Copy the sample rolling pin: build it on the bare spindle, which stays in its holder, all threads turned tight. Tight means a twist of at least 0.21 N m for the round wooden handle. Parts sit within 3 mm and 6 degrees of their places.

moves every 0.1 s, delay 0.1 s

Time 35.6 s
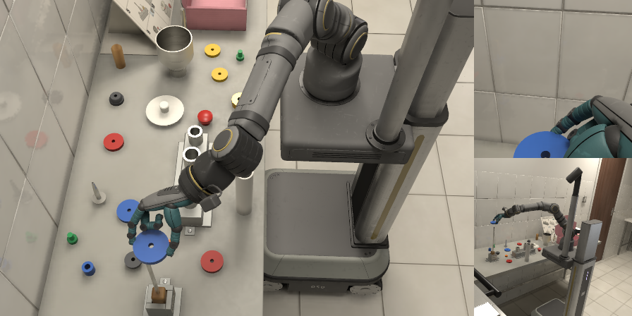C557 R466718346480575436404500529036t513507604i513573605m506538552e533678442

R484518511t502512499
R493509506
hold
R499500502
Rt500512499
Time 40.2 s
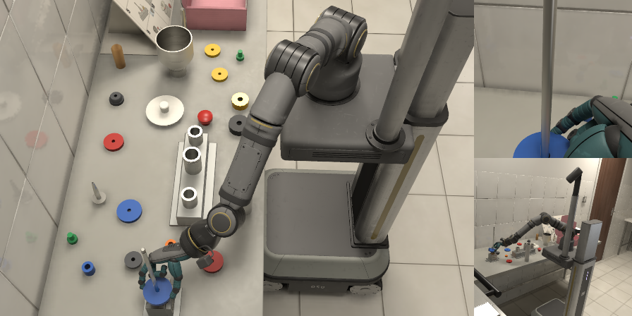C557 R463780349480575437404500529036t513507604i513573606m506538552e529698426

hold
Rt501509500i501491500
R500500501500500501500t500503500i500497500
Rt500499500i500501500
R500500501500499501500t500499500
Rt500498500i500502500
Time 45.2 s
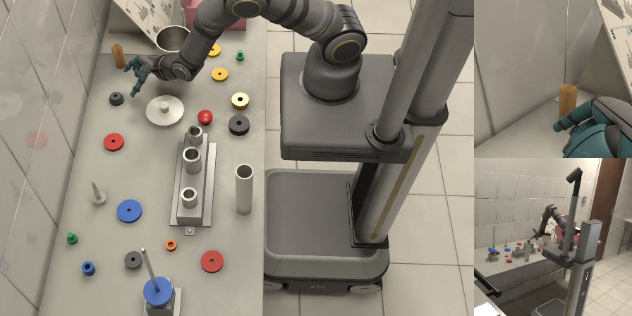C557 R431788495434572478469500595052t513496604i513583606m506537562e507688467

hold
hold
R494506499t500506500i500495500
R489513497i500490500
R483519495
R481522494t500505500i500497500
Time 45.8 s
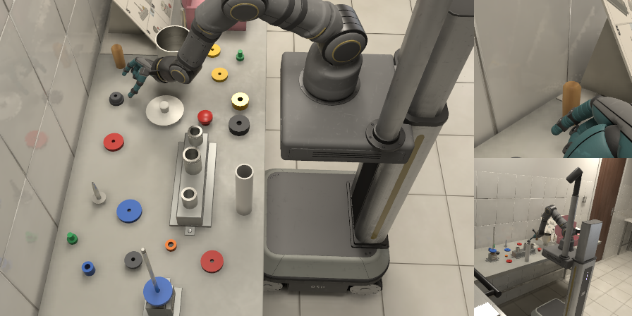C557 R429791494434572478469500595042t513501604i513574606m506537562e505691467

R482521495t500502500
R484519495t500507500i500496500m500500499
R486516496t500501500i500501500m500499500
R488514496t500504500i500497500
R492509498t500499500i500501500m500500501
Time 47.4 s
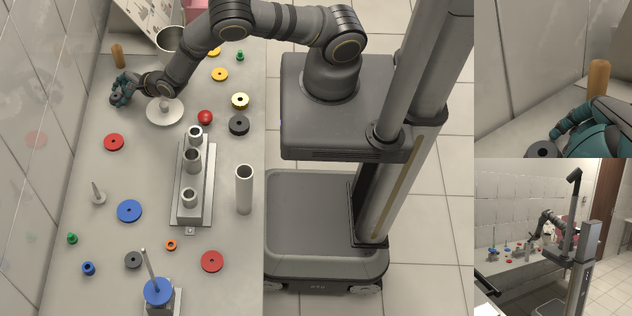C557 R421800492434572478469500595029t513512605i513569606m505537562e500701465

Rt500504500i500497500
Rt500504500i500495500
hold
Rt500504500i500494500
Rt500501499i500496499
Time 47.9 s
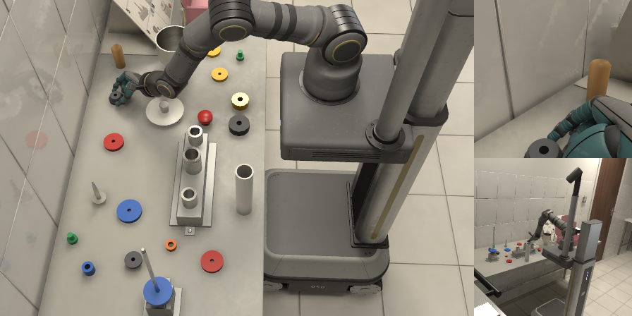C557 R421800492434572478469500595022t513516605i513564606m505537562e500701465

Rt500505499i501493499m500500499
R501494500m500500497
R501484499i500495499
R502476495i500495499m500500497e511481492
R503471489500499500500t500504499m500500497
R507470478500496500500
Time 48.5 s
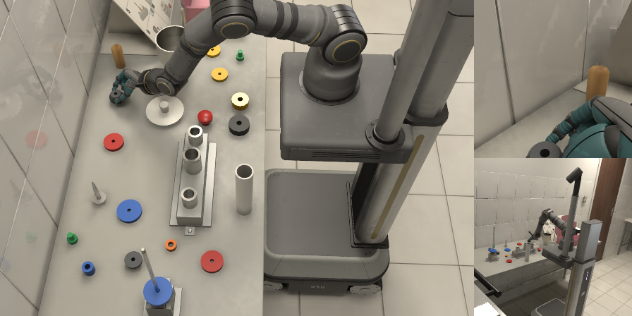C557 R421795491434572478469500595018t513518604i513560605m505537559e503696463

R511469465500493500500
R514468454500490500500t500504500
R516467447500489500500
R517466443500488500500
R518466442500488500500
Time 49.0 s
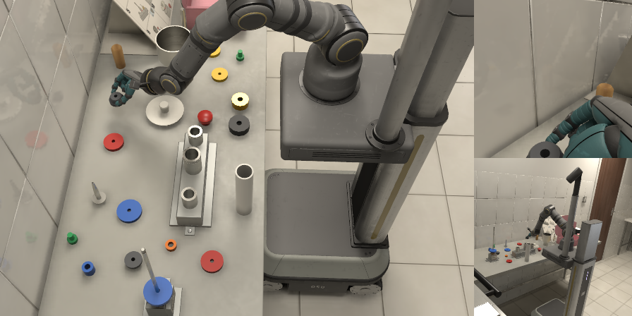C557 R426782475436572472459500591017t513518604i513560605m505537557e513685458

R518466442500488500500
R518466442500488500500
R517465442500488500500
R517465441499488500500
R517465441499488500500
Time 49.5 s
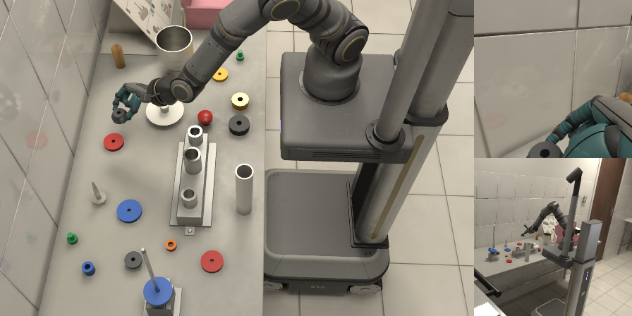C557 R433769451442572462444499583017t513518604i513560605m505537557e526675454

R518466442499488500500
R518466442500488499500
R518466442500488499500
R517465441500488500500
R517465441500488500500
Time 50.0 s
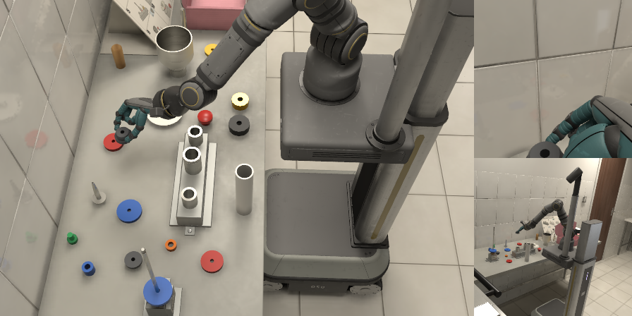C557 R441755427449572452432500573017t513518604i513560605m505537557e537669455

R517465442500488500500
R517465442500488500500
R517465442500488500500
R517466442500488500500
R517465442500488500500
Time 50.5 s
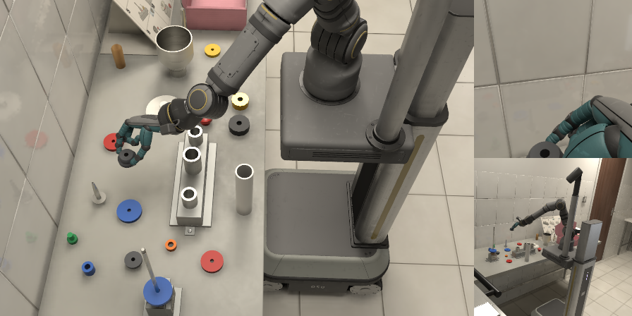C557 R448741403457572445421499561017t513518604i513560605m505537557e542667455

R517465442500488500500t500506499i500494499m500500499
R517465442499488500500t501507499i501493499m500501498
R517465443499488500500t501508499i501492499e501504489
R517467443499488500500t501509498i501492498m500500498
R516470444500486500500t501510498i501490498m500500498
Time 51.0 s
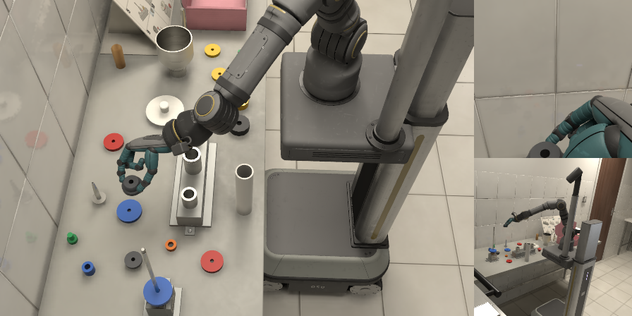C557 R456726376468572438411500546017t513519604i513559605m505537555e542668452

R515477443500487500500t501511498
R514486442500488500500
R512495445500491500500
R509502454499493500500
R505505468499495500500
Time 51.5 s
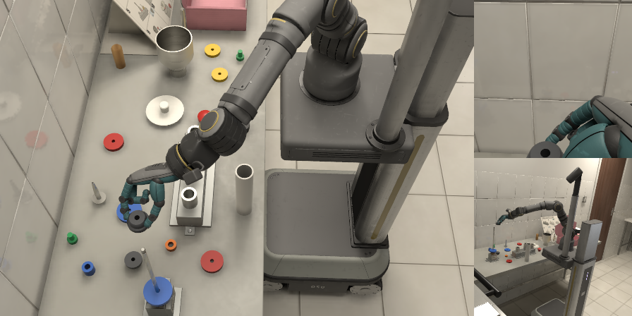C557 R462721355477572435405499533016t513520604i513559605m505537553e538674444

hold
R501501494t500506499i501493499
Rt500503499i501496499
Rm500500501
Rt500504499m500500502
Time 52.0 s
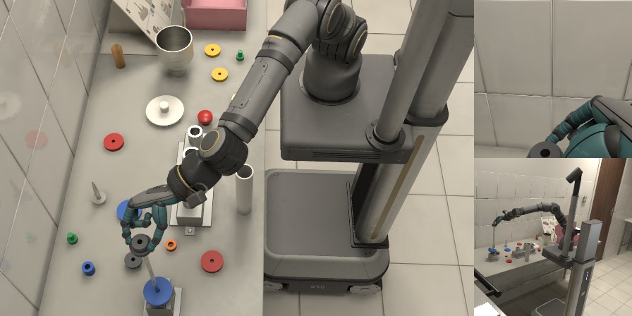C557 R463722349479572433404500529017t513519604i513559605m505537553e537676441

hold
hold
R499499502
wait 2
R499501501499500499500
R500502501498500498500
R500505501
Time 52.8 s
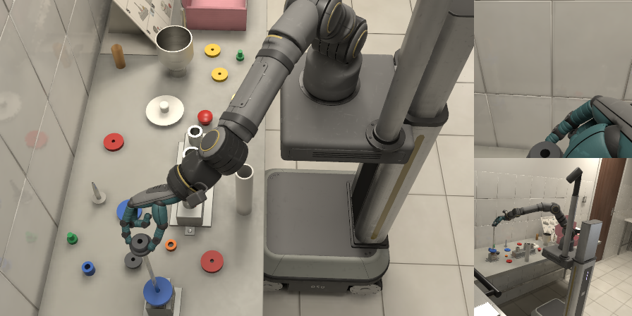C557 R463722349480571433404500529017t513519604i513559605m505537555e537676442

R500507501
R500509501
R499510501
R499512501
R500514501
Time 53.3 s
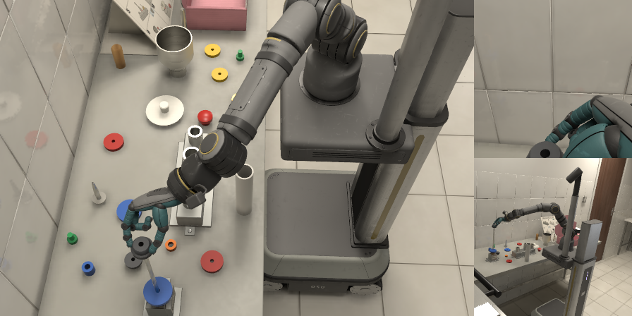C557 R463726349480571432404502529017t513519604i513559605m505537555e537676441

R500511501
hold
hold
hold
hold
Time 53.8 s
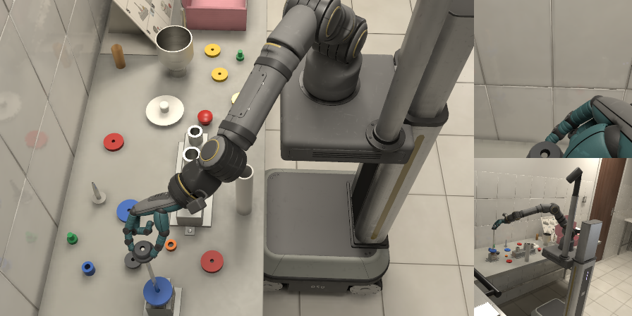C557 R463729349480571432404502529017t513519604i513559605m505537555e537677440

R500512501
R499526501
R499544501e504511484
R499555501
R500563501
R500566501
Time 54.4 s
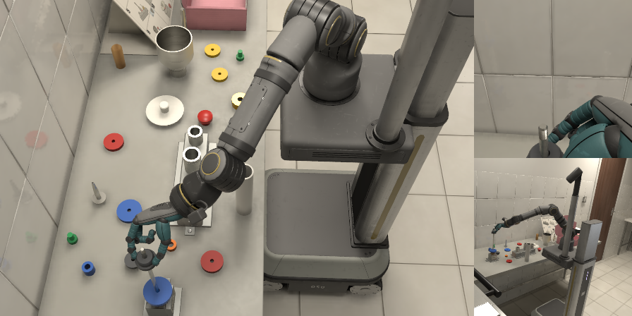C557 R462742349480571432404502529017t513519604i513559605m505537555e537681434

R500567502
R500566502
R500559502
R500550502e510532475
R500536501e509525482
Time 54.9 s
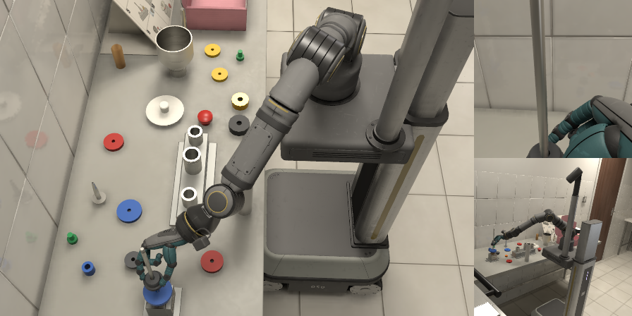C557 R463769349481571432404502529017t513519604i513559605m505537555e540694423

R500524501e507519487
R500513501e503510494
Re501505497
hold
Rt501506499i499495500
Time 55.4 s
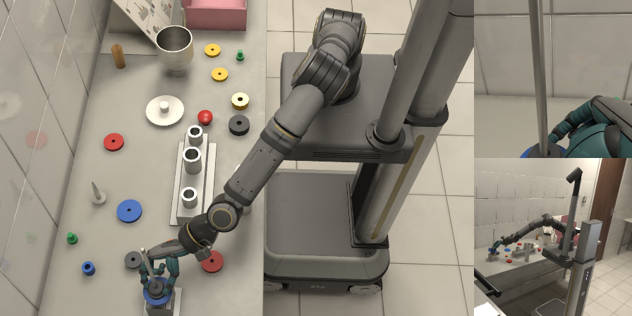C557 R463777349480571432404502529017t513519604i514559605m505537555e541698420

Rt501507499i499494499
R500501501500500500500t501508499i500493499m500500499
Rt501509498i500492498m500500498
Rt501510498i501491498
Rt501511498i501490498
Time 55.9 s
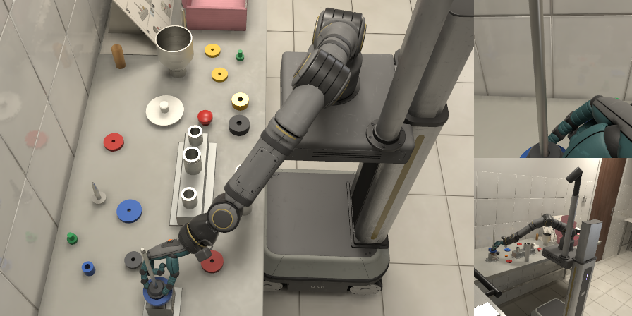C557 R463776349480571432404501529017t513519604i513559605m505537554e542698420

Rt500505499i500495499
R499501501500499500500t500499500i499500500m500500501
Ri500501500
Rt500498500i500502500
Rt500498500i500503500
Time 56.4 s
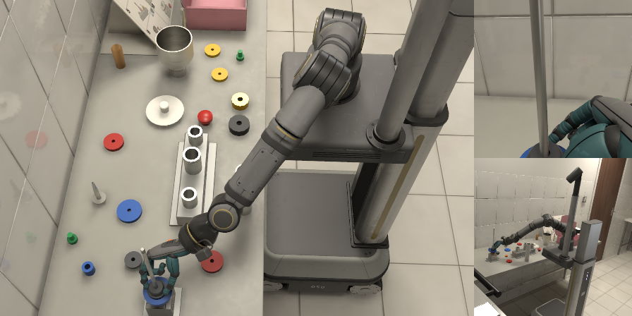C557 R463777349481571432404501528019t514517604i513561605m505537554e542699420

Rt500497500i500503500
Rt500491500i500510500m500499503
R500500501500500500500t499484500i500516500m500500505
R500499502t499485500m500500505
R500498502t499492500i499507500m500500505
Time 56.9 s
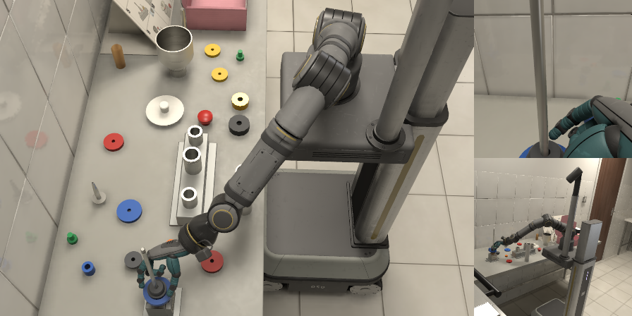C557 R463777349481571432404501528040t513504605i513575605m505537559e542699420

R501496507500501500500i500501500
R504492516
R508487527m500500501
R513481538
R518478545500502499500
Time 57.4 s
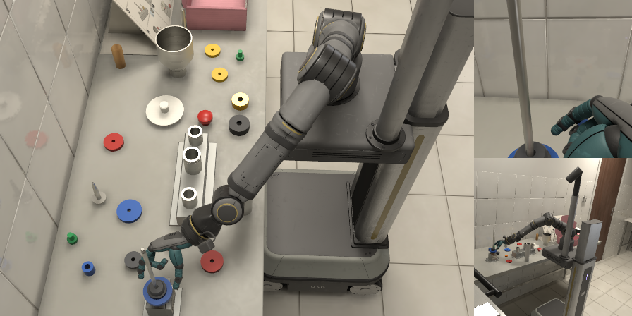C557 R465774356480571432404501529043t513501605i513577605m505537562e545693422

R524478547499506500500
R530477547499511500500
R536476548500514501500
R540475550500516500500
R542476552500516500500
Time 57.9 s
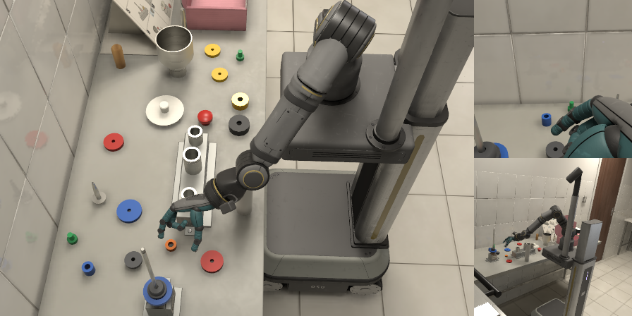C557 R477764374471570435409501541043t513501605i513577605m505537562e553677434

R542476552500517500500
R542476552501517500500
R542476551501517500500
R543476552501517500500
R543479550501519500500
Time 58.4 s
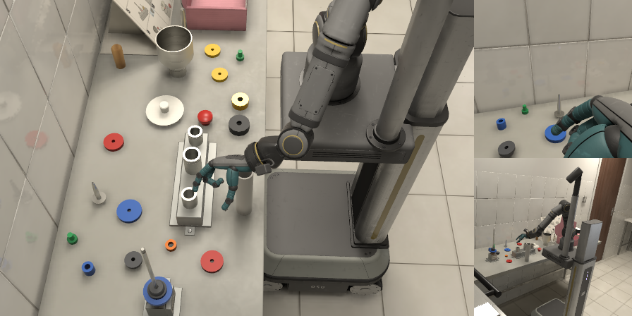C557 R493754394457569442420501561043t513501605i513577605m505537562e559665453

R543485547500521501500
R544496543500522501500
R548508540500520501500
R549520535501518500500
R548531529501517500500
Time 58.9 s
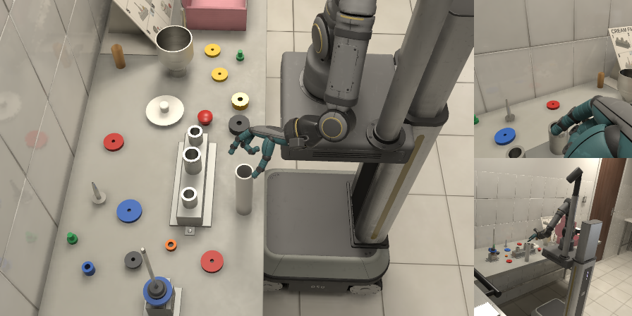C557 R511753411442568455439500579043t513502605i513577605m505537562e561662462

R541536521501515500500e524513465
R532535514501512500500
R521526508500509500500
R511515505500505499500
hold
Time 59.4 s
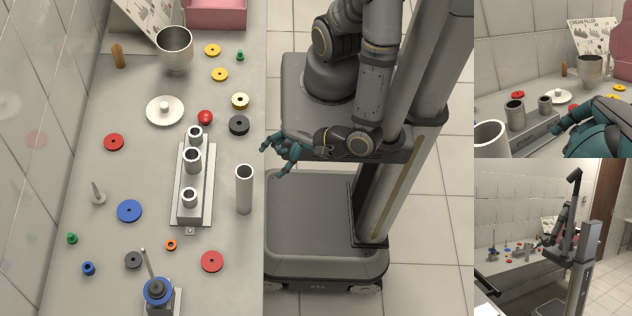C557 R523765417435568465453500588043t513502605i513577605m505537562e568667450

hold
hold
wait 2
R490505496
R481510491
R473514487
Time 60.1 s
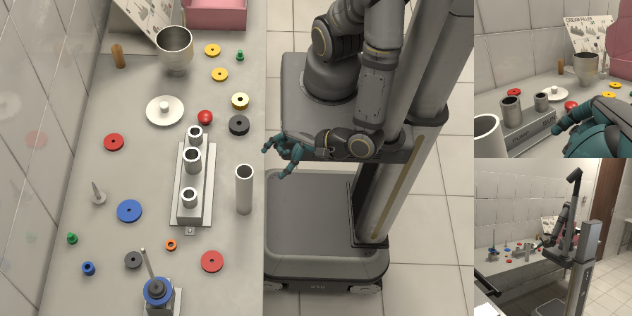C557 R523766417436568465453500588043t513502605i513577605m505537562e568668448

R470515486
R472514487
R475513488
R478511490
R481509491
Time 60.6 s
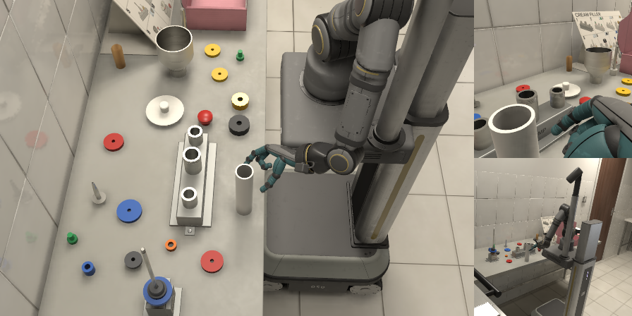C557 R512772411435568466453500588043t513502605i513577605m505537562e567673439

R487506494
hold
hold
hold
Rt500502500i500497500
Rt500504500i500495500
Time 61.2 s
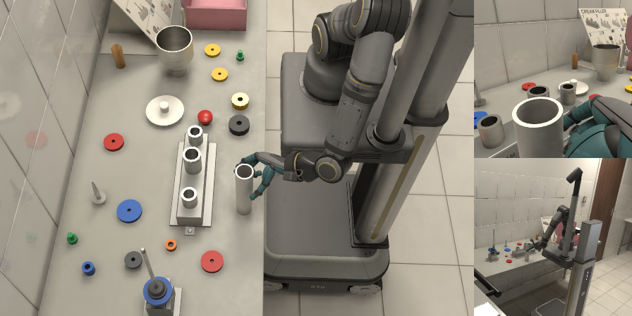C557 R508774409436568465453500588043t513502605i513577605m505537562e567675437

Rt500504500
Rt500504500i499495500
Rt500504500i500495500
Ri500495500
Rt500503500i500495500
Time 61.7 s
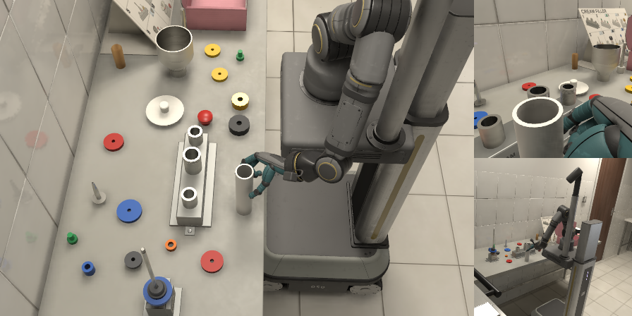C557 R508774409436568465453500588033t512507605i513569605m505537562e567675437

Rt500503500i500495500
Rt500504500i500495500
Rt500504500i500495500
Rt500504500i500495500
Rt500504500i500495500
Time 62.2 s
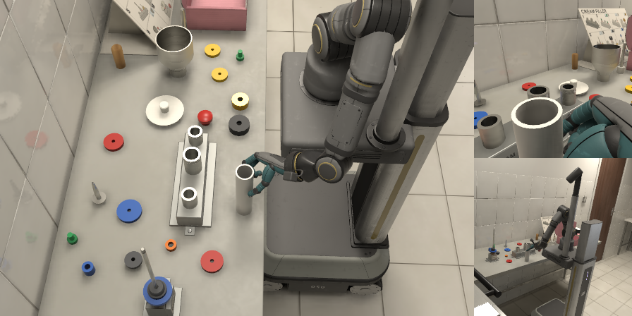C557 R508774409436568465453500588025t513512605i513562606m505537562e567675437

Rt500502500i500497500
Rt501507499i501493498m500500499
Rt501513498i502488497m500500497
Rt501514498i502487497
R499498501t501515498i501486497m500500497
R498489501m500500497
R497478499
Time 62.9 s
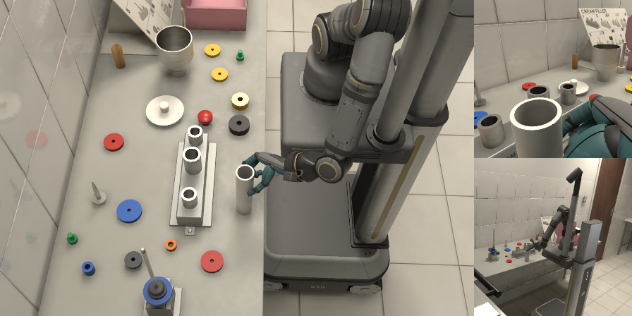C557 R508774409436568465453500588023t513513605i513560605m505537559e566675437

R495469496500499500500m500500497
R491465491500497500500
R485461484500494500500
R479456476500491500500m500500498
R475451471500489500500
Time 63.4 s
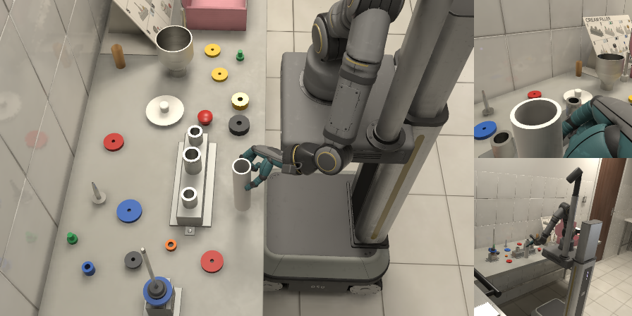C557 R505761405437568463449500586023t513513605i512560605m505537555e563668447

R473448467500488500500
R471446466500487501500m500501498
R470446465499487501500
R470446466499487501500
R470446466499487500500
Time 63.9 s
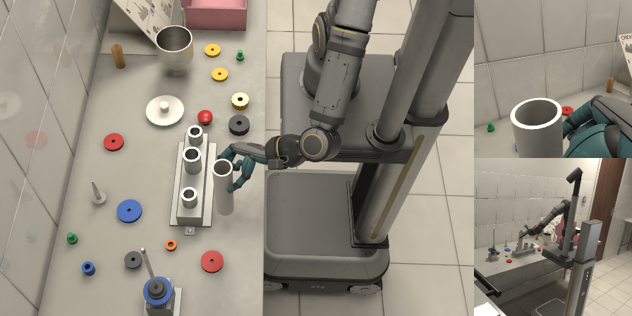C557 R494741391444569453436500576023t513513605i512560605m505538553e559665455

R471445466500487500500
R471445465500487500500
R471445465500487501500
R470446465499487501500
R470446465499487501500
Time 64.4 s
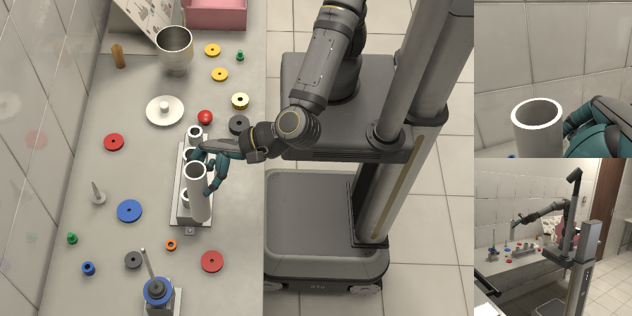C557 R482717375454569444422500563023t513513605i512560605m505538552e556665455

R470445465499487500500
R470445465500487500500e489509479
R470448465500487500500e486513475
R469459463500486501500
R469473462499486501500
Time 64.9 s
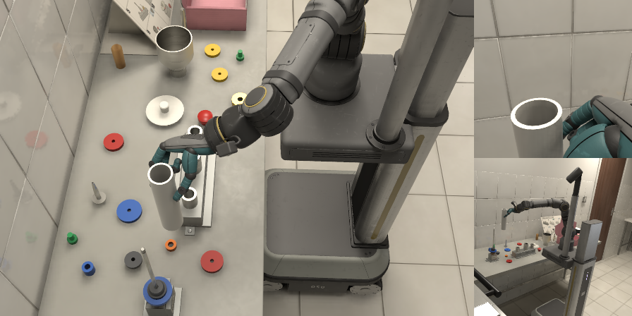C557 R472698361464569437413500550023t513513605i512560605m505538552e551669446

R472492467499488501500
R478505475499491500500
R486509485t500514498
hold
hold
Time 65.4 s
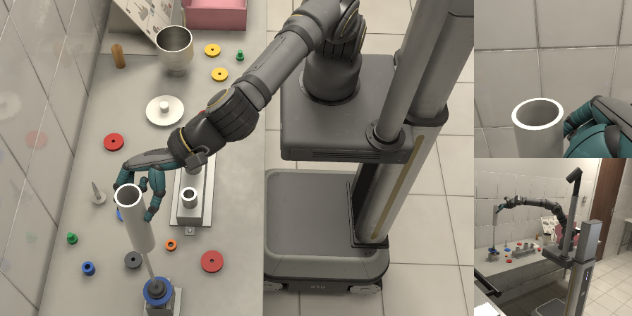C557 R463696350472569433407500538023t512513605i512560605m505538552e543675439

hold
hold
R499502502499500500500e496498504
R499505502498500499500
R499514502
